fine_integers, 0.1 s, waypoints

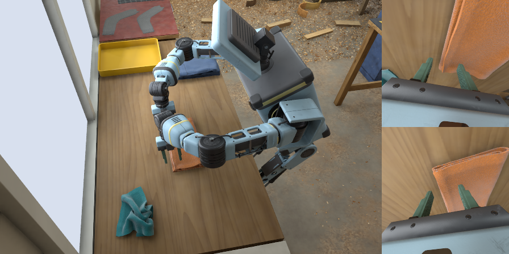R 517 -86 45, -11 29 -95, -99 -1 11, 58. L 523 119 41, -8 34 -94, -100 0 9, 57. Base. Camera 602 941 1198, -13 -65 -75, -98 20 0
51726,-8579,4522,-20968,21206,4325,5841,52310,11949,4079,-20524,20845,4532,5706,0,0,0

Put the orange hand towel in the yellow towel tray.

51727,-8575,3524,-20973,21179,4337,5841,52271,11754,3280,-20524,20844,4531,5706,-17,0,0
